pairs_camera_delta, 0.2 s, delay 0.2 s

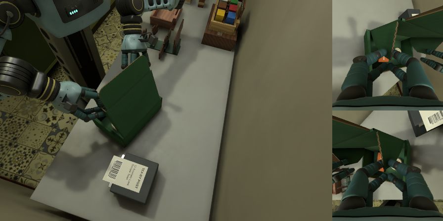R -204 -5 566, 61 32 73, -50 87 4, 0, tips 18 -8 132, 19 8 131, -19 6 130, -19 -6 130. L -101 -122 640, 5 95 32, -54 30 -79, 0, tips 19 7 131, 19 -9 130, -19 -6 130, -19 6 130. Base. Camera 653, 7 -49 -87

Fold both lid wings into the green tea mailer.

R: position x=-11 y=+2 z=+19 rotation rx=+0.3 ry=+0.0 rz=+0.1 thumb thumb_x=+0 thumb_y=+7 thumb_z=-3 index index_x=-1 index_y=-6 index_z=-2 middle middle_x=+0 middle_y=-5 middle_z=-2 ring ring_x=+0 ring_y=+5 ring_z=-2 | L: position x=-10 y=+2 z=+18 rotation rx=+0.4 ry=+0.1 rz=+0.3 thumb thumb_x=+0 thumb_y=-6 thumb_z=-3 index index_x=-1 index_y=+4 index_z=-1 middle middle_x=+0 middle_y=+5 middle_z=-2 ring ring_x=+0 ring_y=-5 ring_z=-2
